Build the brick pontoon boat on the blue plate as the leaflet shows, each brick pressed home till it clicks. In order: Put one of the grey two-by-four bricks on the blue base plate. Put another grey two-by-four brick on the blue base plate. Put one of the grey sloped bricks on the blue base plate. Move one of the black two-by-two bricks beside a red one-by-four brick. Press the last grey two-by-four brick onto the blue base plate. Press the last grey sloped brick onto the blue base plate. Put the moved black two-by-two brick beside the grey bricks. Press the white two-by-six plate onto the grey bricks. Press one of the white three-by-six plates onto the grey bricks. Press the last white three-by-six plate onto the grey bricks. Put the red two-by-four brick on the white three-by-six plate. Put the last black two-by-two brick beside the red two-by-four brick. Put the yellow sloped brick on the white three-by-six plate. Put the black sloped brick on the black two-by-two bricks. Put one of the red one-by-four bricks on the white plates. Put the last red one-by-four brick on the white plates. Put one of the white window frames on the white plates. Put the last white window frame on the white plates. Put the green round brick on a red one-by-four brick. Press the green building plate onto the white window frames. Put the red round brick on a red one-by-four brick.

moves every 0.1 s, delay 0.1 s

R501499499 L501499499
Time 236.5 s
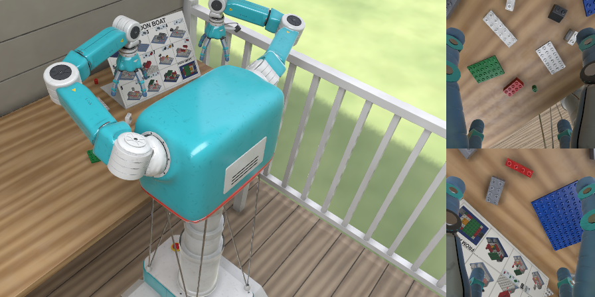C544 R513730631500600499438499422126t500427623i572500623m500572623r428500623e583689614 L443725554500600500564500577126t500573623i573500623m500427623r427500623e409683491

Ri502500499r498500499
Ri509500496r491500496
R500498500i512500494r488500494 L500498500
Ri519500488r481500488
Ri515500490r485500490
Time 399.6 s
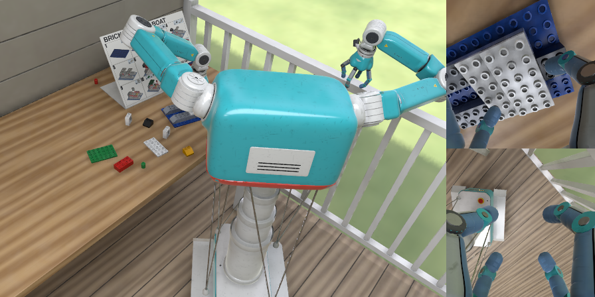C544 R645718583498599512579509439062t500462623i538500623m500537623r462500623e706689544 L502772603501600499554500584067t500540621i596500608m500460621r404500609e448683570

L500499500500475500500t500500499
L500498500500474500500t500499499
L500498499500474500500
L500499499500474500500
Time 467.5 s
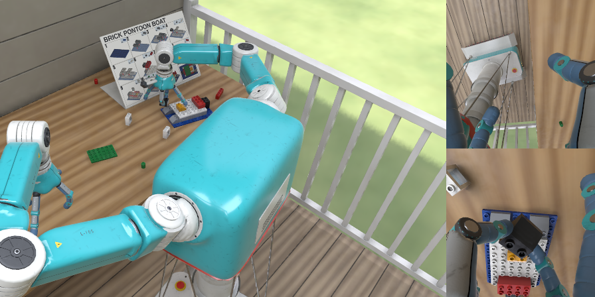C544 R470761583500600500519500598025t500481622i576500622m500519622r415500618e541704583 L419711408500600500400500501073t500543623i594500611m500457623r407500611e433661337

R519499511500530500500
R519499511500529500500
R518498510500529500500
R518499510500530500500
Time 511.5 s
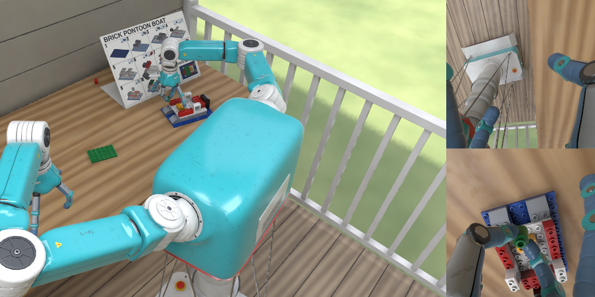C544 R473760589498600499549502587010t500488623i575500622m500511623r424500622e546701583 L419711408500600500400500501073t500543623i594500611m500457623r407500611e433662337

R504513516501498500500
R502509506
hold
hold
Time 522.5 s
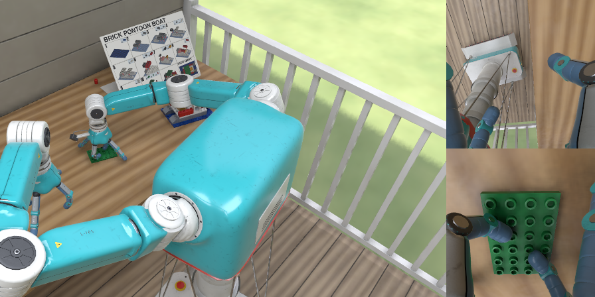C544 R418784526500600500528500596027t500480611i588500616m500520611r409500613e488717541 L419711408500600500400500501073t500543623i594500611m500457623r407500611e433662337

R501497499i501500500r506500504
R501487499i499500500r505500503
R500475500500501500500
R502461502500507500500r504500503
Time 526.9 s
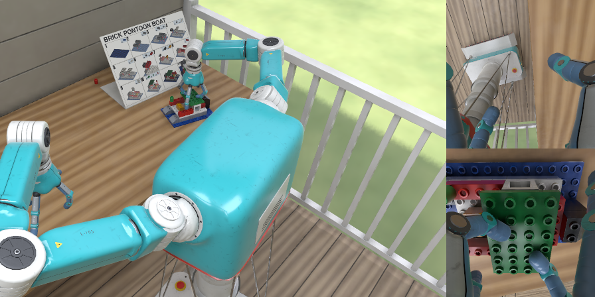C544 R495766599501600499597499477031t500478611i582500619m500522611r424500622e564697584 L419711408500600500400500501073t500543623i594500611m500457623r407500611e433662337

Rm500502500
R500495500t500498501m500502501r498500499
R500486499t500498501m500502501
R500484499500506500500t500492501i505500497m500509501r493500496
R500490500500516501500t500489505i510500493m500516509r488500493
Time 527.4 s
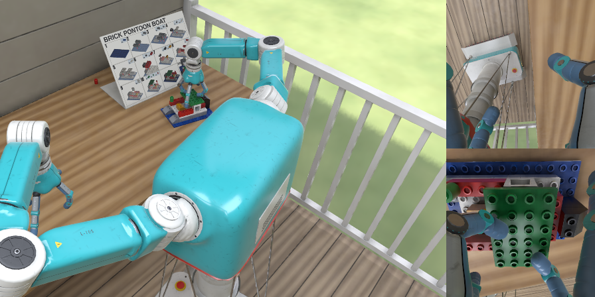C544 R495762599501600499597499476036t500475611i582500619m500525612r421500620e564696584 L419711408500600500400500501073t500543623i594500611m500457623r407500611e433662337

R500497500500523501500t500485510i510500493m500515510r487500491
R500499500500526500500i508500493r490500493
R500499500500526500500i506500495r493500494
R500498500501526500500i505500496r495500496
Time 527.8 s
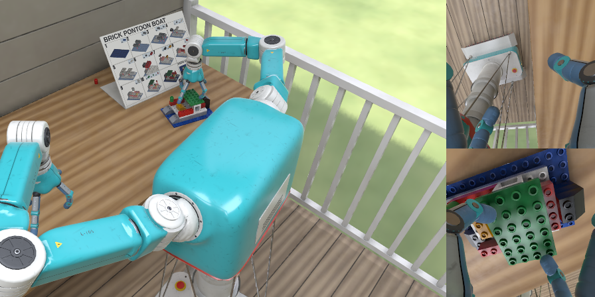C544 R495761599500600499583499445067t500460621i592500612m500540621r408500612e565695584 L419711408500600500400500501073t500543623i594500611m500457623r407500611e433661337

R501499500501520500500
R501499500500509500500
hold
R500498500500500500500
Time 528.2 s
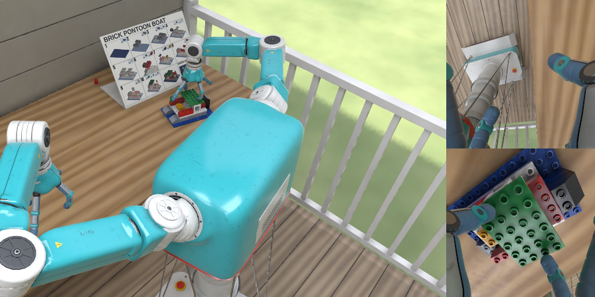C544 R495761599500600499568499427068t500459622i596500608m500541622r404500609e565695584 L419711408500600500400500501073t500543623i594500611m500457623r407500611e433661337

hold
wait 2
R501504499
R501509499
R501510500
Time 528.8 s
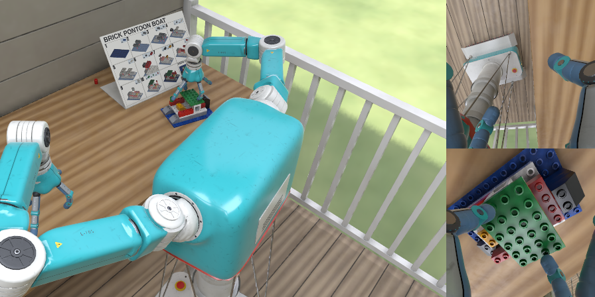C544 R495762599500600499568499427068t500459621i596500608m500541622r404500609e565696584 L419711408500600500400500501073t500543623i594500611m500457623r407500611e433661337

R501510500
R501511500
R501513500
R501514499499500500500
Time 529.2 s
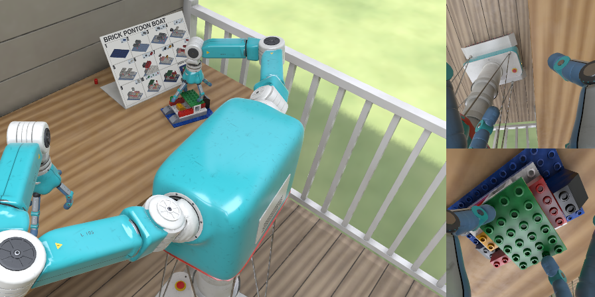C544 R495763599499600499568500427069t500460621i596500608m500542620r404500609e564696584 L419711408500600500400500501073t500543623i594500611m500457623r407500611e433661337

R501512499t500495503m500502504
R502507499t500494503
R502500499
R501496500t500493502m500504503
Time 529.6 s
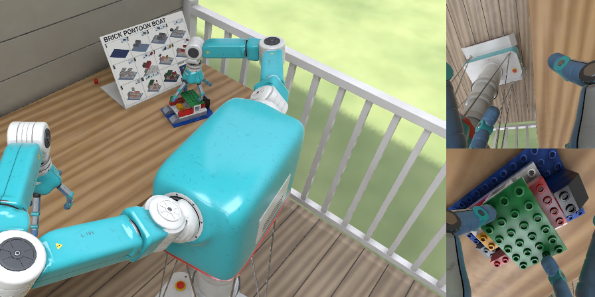C544 R495763599499600499568500427068t500460622i596500608m500541622r404500609e564696584 L419711408500600500400500501073t500543623i594500611m500457623r407500611e433662337

R501492500t500497501m500505503
R501492499t500501500
Rt500502499m500500499
Rt500502499
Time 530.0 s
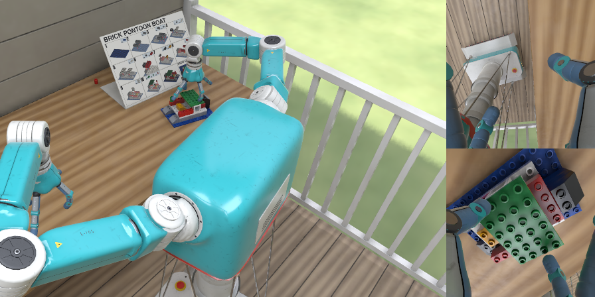C544 R495761599500600498568499427078t500454624i596500608m500546625r404500609e565695584 L419711408500600500400500501073t500543623i594500611m500457623r407500611e433662337

Rm500499498
R501496500
R501484500
R500474500
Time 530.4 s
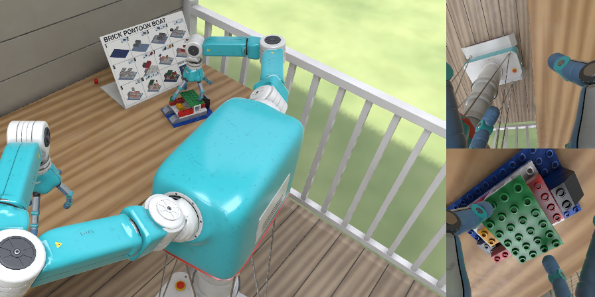C544 R495761599500600498568499427075t500456623i596500608m500544623r404500609e565695584 L419711408500600500400500501073t500543623i594500611m500457623r407500611e433661337

R500479499
hold
hold
hold
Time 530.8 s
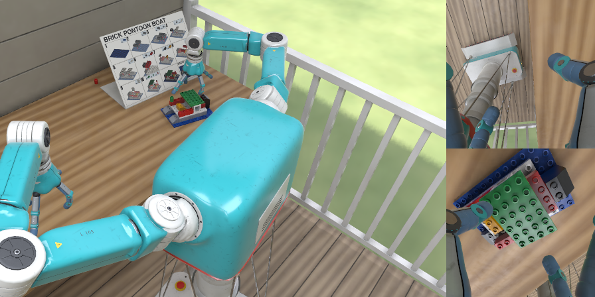C544 R495753599500600499568499427075t500456623i596500608m500544623r404500609e566692583 L419711408500600500400500501073t500543623i594500611m500457623r407500611e433661337

B500500497
B501500491
B502500481
R502499500 B502500470
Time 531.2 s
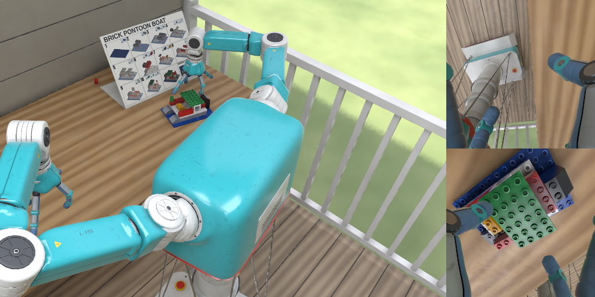C544 R496753600500600498568499426075t500456623i596500608m500544623r404500609e568692582 L418711409500600500400500502073t500543623i594500611m500457623r407500611e431662339

L501498500 B502499460
B503498453
R500499501 B505496446
L500500501 B506495439
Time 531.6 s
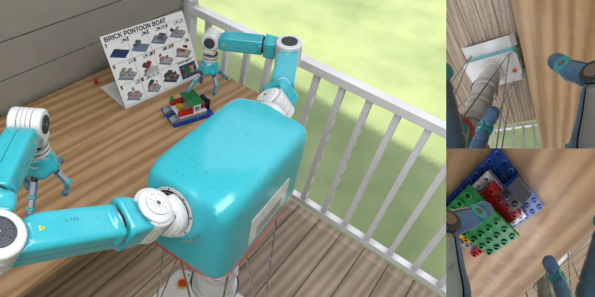C544 R512753602499600499560499420075t500456623i596500608m500544623r404500609e580692578 L415711421500600500401500512073t500543623i594500611m500457623r407500611e421661348

B506494433
B506492431
R501499500 B506490428
B506487429
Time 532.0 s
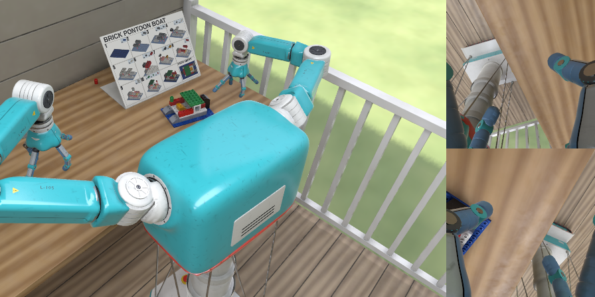C544 R543753602499600499542499409075t500456623i596500608m500544623r404500609e604692565 L410711445500600500405500533073t500543623i594500611m500457623r407500611e401661373

B506485428
L501498500 B507483429
B508480429
B509478430
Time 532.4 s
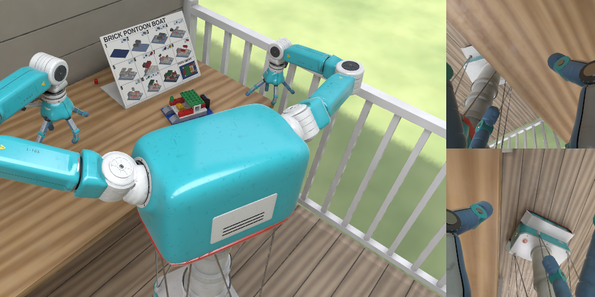C544 R577753595499600499519499402075t500456623i596500608m500544623r404500609e628692544 L411711473500600500416500554073t500543623i594500611m500457623r407500611e385661406

B509476438
B509474447
B509472452
B509469460
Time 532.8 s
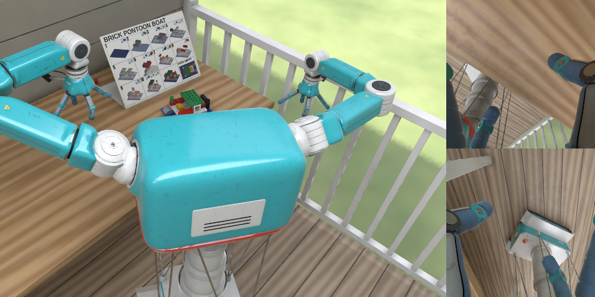C544 R611753578499600499493499400075t500456623i596500608m500544623r404500609e649692513 L419711504500600500433500574073t500543623i594500611m500457623r407500611e377661449

B508468469
L499499499 B506466479
R499498500 L499499498 B505465488
B504464491
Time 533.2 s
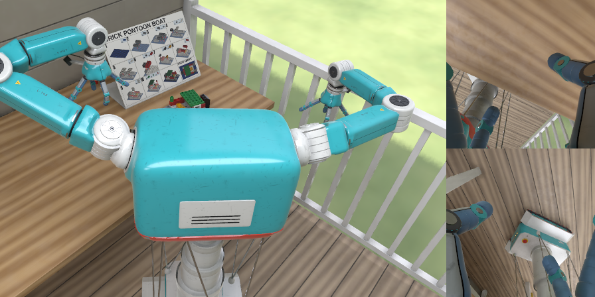C544 R625754569498600499481499402075t500456623i596500608m500544623r404500609e654692502 L426711519500600500442500582073t500543623i594500611m500457623r407500611e376661465

B502463499
R499499500
hold
hold
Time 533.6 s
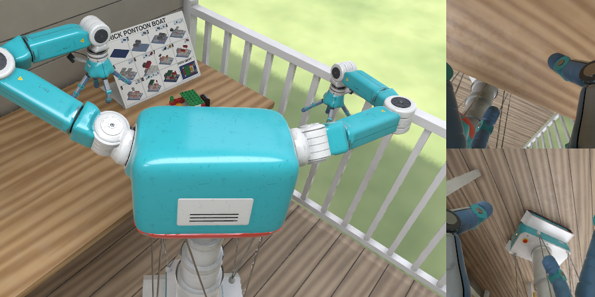C544 R627754568498600499480499402075t500456623i596500608m500544623r404500609e654692501 L427711521500600500444500583073t500543623i594500611m500457623r407500611e376661468

hold
hold
hold
hold
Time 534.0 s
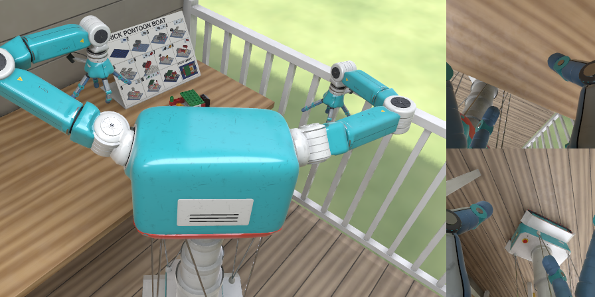C544 R627753568499600499479499402075t500456623i596500608m500544623r404500609e654692501 L427711521500600500444500583073t500543623i594500611m500457623r407500611e376661468

L500499499
hold
hold
B500500498
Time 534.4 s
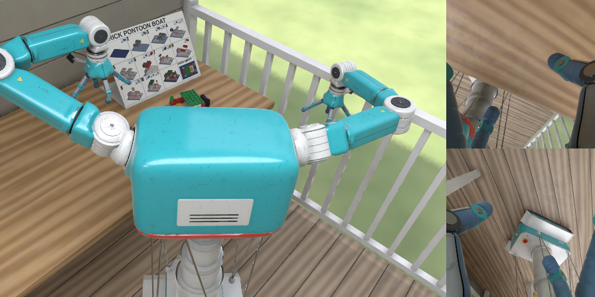C544 R627753568499600500479499402075t500456623i596500608m500544623r404500609e654692501 L427711521500600500444500583073t500543623i594500611m500457623r407500611e376661468

B501500491
B502500477
R501499499 L501499500 B502500464
B503498454
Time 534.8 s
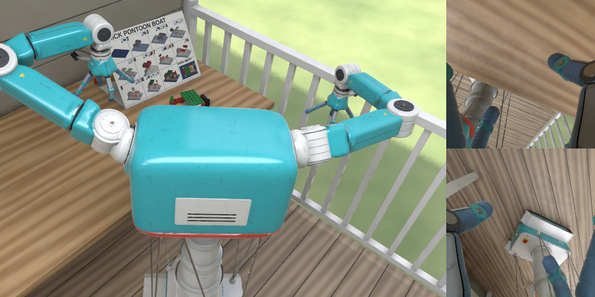C544 R632753564499600500475499403075t500456623i596500608m500544623r404500609e655692497 L429711525500600500447500585073t500543623i594500611m500457623r407500611e377661473

R501499499 B504497444
L501499501 B505496437
B505494434
B505492432
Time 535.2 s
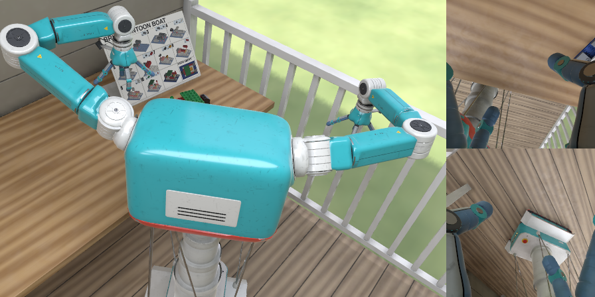C544 R650753542499600500458499409075t500456623i596500608m500544623r404500609e660692475 L444711542500600500464500593073t500543623i594500611m500457623r407500611e381661499

B504489433
B504487435
B504485439
B504482447
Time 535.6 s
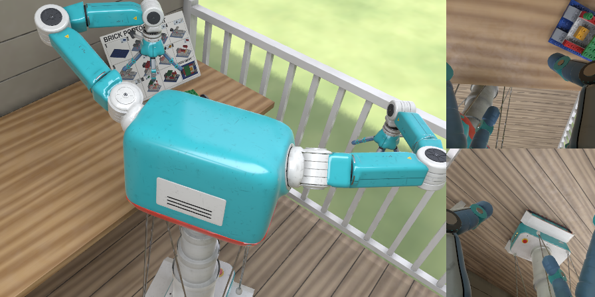C544 R665753513499600500439499421075t500456623i596500608m500544623r404500609e661692445 L465711559500600500485500599073t500543623i594500611m500457623r407500611e394661530

B502480457
B500479468
B499477477
B498476486
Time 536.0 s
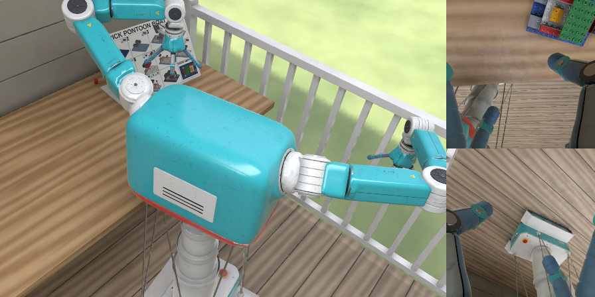C544 R672753494498600501428499431075t500456623i596500608m500544623r404500609e657692424 L480711568500600500500500600073t500543623i594500611m500457623r407500611e409661554

R500499500
hold
L498498498
R500499500
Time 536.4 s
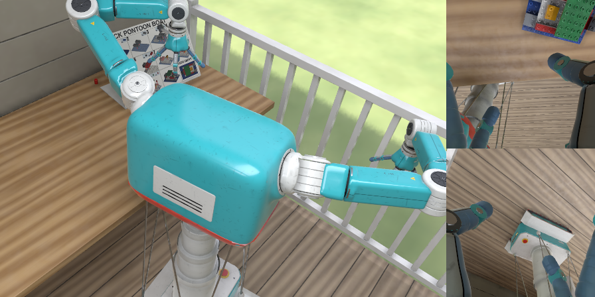C544 R672753494499600500428499431075t500456623i596500608m500544623r404500609e657692423 L481711569500600500500500600073t500543623i594500611m500457623r407500611e410661554

hold
hold
Li502500498r498500498 B500500500
Lt500503501i500500499m500497501r500500499
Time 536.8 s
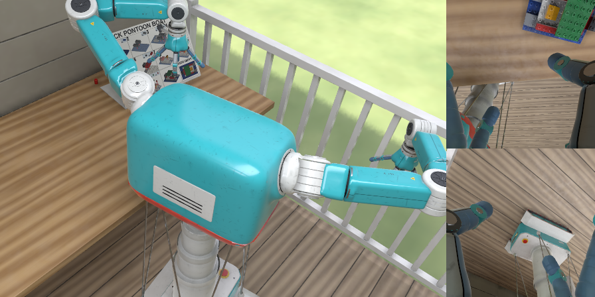C544 R672753494499600500428499431075t500456623i596500608m500544623r404500609e657692424 L481711569500600500500500600073t500543623i594500611m500457623r407500611e409661554

Lt500512503i493500505m500488502r506500505
R500498495 L501498498t500521501i486500509m500478501r513500508
Lt500525499i483500509m500475499r517500509
Li488500506m500481498r514500507
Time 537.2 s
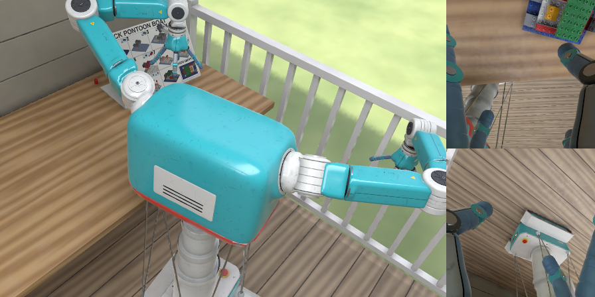C544 R673753494499600500428499431075t500456623i596500608m500544623r404500609e657692424 L481711568500600500500500600104t500559625i582500620m500442625r416500618e409661554

Lt500510498i494500502
R500499500 Li500500499
R499498500 L498498498t500500499i502500498
R498498502 L497499499t500497500i501500497m500503500r503500500
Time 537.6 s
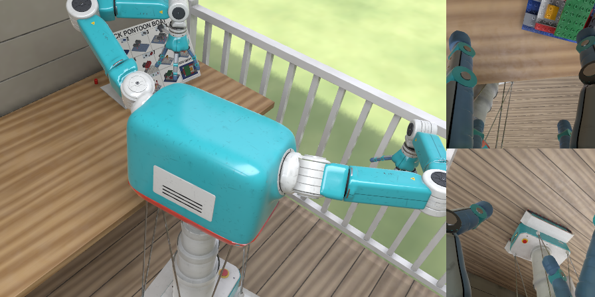C544 R673754494499600500428499431075t500456623i596500608m500544623r404500609e657692423 L481711569500600500500500600126t500573623i569500626m500427623r427500623e410661555

R499499502 L492504500500499500500t500489500i493500497m500511500r511500500
R500499500 L486508499499498500500t500488500i492500497m500511500r512500500
L477513498499497499500t500489499i494500497m500510499r511500499
L471517499499496499500t500493500i492500499m500510500r511500500
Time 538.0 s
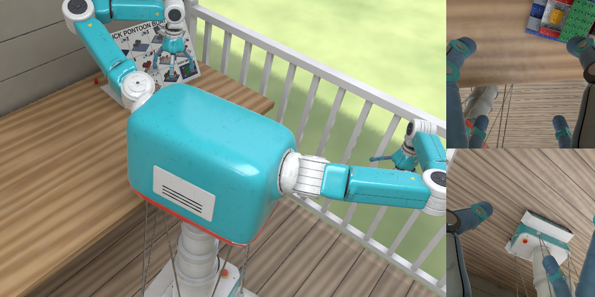C544 R673754494499600500428499431075t500456623i596500608m500544623r404500609e657692424 L477713569500600499498501600111t500562623i561500624m500438624r438500624e407663553

L464521500499494499500t500494500i489500500m500511500r511500500
L460524501499492498500t500495500i488500500m500511500r512500500
L457525502499491498500t500494500i489500500m500511500r511500500
L456524504499490498500t500493500i489500500m500511500r512500500
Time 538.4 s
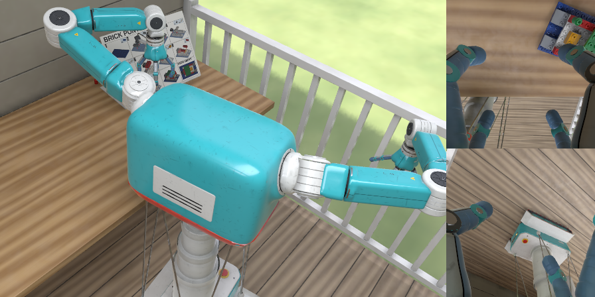C544 R673754494498600500428499431075t500456623i596500608m500544623r404500609e657692424 L461724569503600498488503599091t500554623i550500623m500450624r451500623e395669541

L456522505499489498500t500492500i488500500m500511500r512500500
L455522507498488498500t500492500i488500500m500512500r512500500e484510467
L455521509499487498500t500492500i488500500m500512500r511500500
L455519511499487498500t500490500i495500500m500506500r505500500
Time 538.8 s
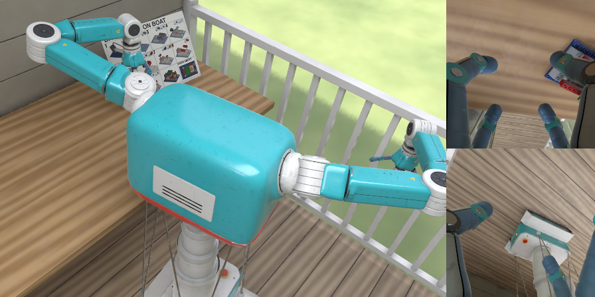C544 R672754494498600500428499431075t500456623i596500608m500544623r404500609e657692424 L442734572507600496472506596068t500545623i537500623m500463624r464500623e386673526

L454517512499486498500t500488500i495500500m500506500r504500500
L454515513499486498500t500493500i497500499m500503499r503500499e495504484
L454514513499485498500t500491498i483500495m500517495r516500495
L455513514500484497500t500496500i498500500m500501500r501500500
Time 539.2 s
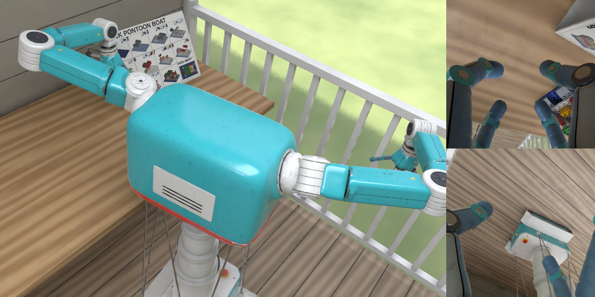C544 R672753494499600500428499431075t500456623i596500608m500544623r404500609e657692424 L422742578512599496453509588050t500533623i530500623m500470623r470500623e383675517

L454512515500482497500t500491498i489500497m500511497r510500497
L454512517500481497500t500500501i506500502m500493502r493500502e500502502
L456512518500481497500e500505505
L459512518501480497500m500493502r493500502e501504510
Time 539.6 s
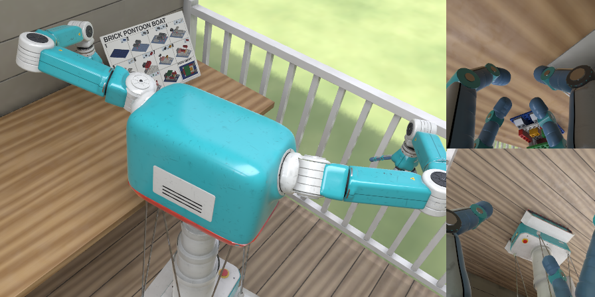C544 R672754494498600500428499431075t500456623i596500608m500544623r404500609e657692424 L403748585517598500431513571038t500528623i524500622m500476622r475500622e383675516

L463513518501479496500i504500501
L468513518501479496500
L474513519502479495500
L480513520503479495500
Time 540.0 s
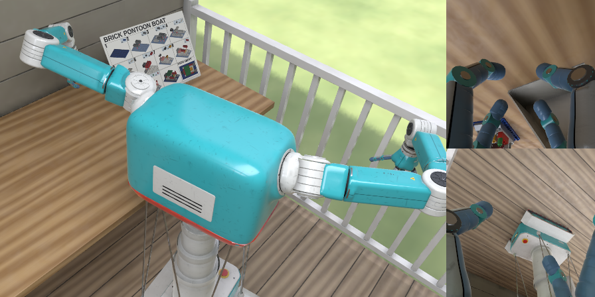C544 R672753494499600501428499431075t500456623i596500608m500544623r404500609e657692424 L388754594523597507413517547045t500530623i529500623m500471623r471500623e384676521

L485512521503479495500e509495522
L489511522504479494500e510495524
L493511524505480494500e510498523
L495510525506480494500
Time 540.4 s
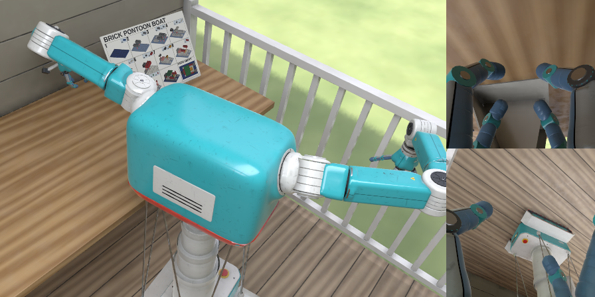C544 R673753494499600500428499431075t500456623i596500608m500544623r404500609e657692423 L382759604527594519405524518045t500530623i530500623m500471623r471500623e388675531

L498510525507480494500
L500510525507480494500
L502510524507480495500e505505513
L504509524507480496500e503507509
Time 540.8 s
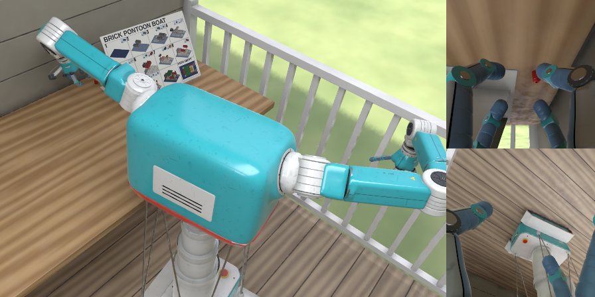C544 R673754494498600500428499431075t500456623i596500608m500544623r404500609e657692424 L382765617526588539406533489045t500530623i530500623m500471623r471500623e392677541

L505509521507483496500e502507507
L506507519507485497500
L504505514505488498500
L504502511504492498500
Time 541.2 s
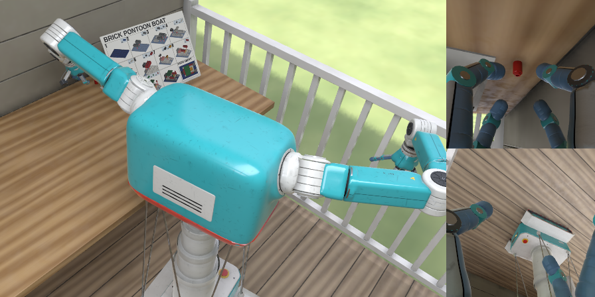C544 R672753494499600500428499431075t500456623i596500608m500544623r404500609e657692424 L383769624521584551412538472045t500530623i530500623m500471623r471500623e393679543

L503501506503495499500
hold
hold
hold
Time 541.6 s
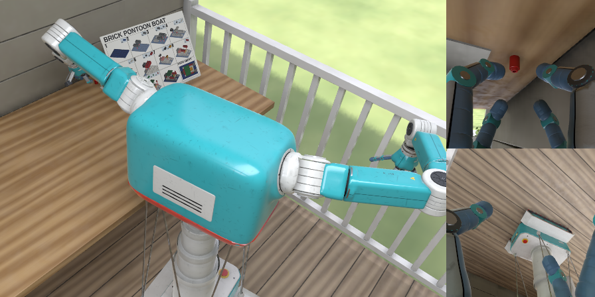C544 R672753494499600500428499431075t500456623i596500608m500544623r404500609e657692424 L384769627518582554414541468045t500530623i530500623m500471623r471500623e393680545

L504502506
L508505512
L510509516
L509511517
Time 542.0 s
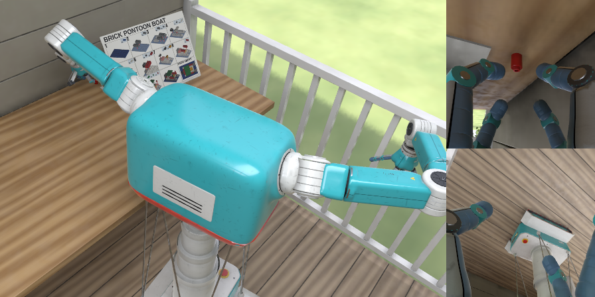C544 R673754494499600500428499431075t500456623i596500608m500544623r404500609e657692424 L387772631518582554414541468045t500530623i530500623m500471623r471500623e396682549

L509514515
L507515512
L504513508
L502509505
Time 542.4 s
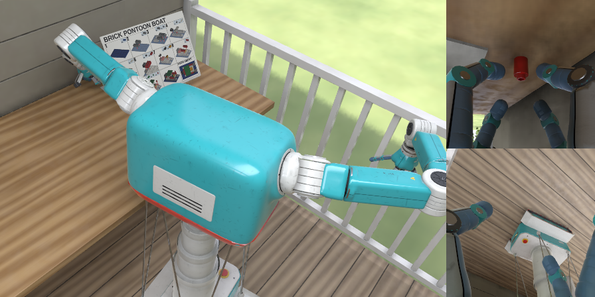C544 R672754494499600500428499431075t500456623i596500608m500544623r404500609e657692424 L390778637518582554414541468045t500530623i530500623m500471623r471500623e399688554

L501504502
L500501500
hold
hold
